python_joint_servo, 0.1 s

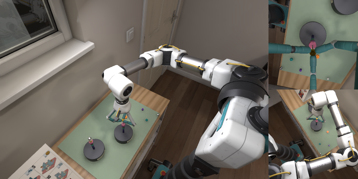R joints 75 20 -80 101 -104 97 -91, 417 46 1027, 0 0 -100, 98 -17 0, 11, tips 0 -13 166, 9 6 167, -11 6 167. Torso joints 488. Camera 155 367 1763, 35 -56 -75, -82 -57 4
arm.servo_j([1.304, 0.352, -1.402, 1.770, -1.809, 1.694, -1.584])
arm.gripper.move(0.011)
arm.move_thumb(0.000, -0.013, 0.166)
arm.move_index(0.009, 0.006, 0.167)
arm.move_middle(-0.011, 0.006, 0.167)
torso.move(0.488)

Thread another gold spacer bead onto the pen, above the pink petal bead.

arm.servo_j([1.295, 0.355, -1.408, 1.769, -1.820, 1.684, -1.588])
arm.gripper.move(0.000)
arm.move_thumb(0.000, -0.011, 0.166)
arm.move_index(0.006, 0.005, 0.166)
arm.move_middle(-0.008, 0.004, 0.166)
